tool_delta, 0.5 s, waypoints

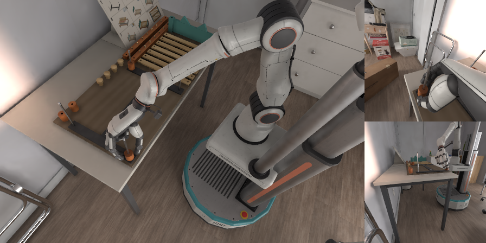R -151 781 343, 11 91 -39, -95 -2 -30, 40, tips 21 35 177, 34 97 178, 9 97 178, -14 58 90, -31 56 81. Base. Camera 1617, 7 84 54, 100 -8 0

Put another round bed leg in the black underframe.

R489519355500496501501t500499500i500501500m500501500r500499504l501499504 B500500500
